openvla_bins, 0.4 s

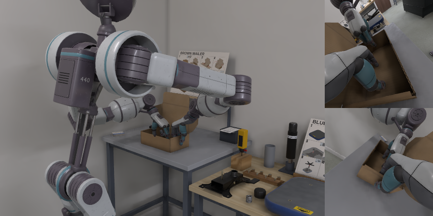R 97 195 1947, -1 97 23, -71 -17 69, 0, tips 22 43 153, 25 71 151, 9 56 73. L -9 196 2063, 1 98 21, -82 -12 57, 38, tips 21 -18 153, 21 -99 154, 8 -54 93. Base. Camera 637, 0 -98 -21

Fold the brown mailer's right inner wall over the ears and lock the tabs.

128 129 128 128 128 128 0 128 126 129 128 130 129 128 128 127 128 128 128 128 128 128 77 128 128 128 128 129 129 128 128 128 128 128 128
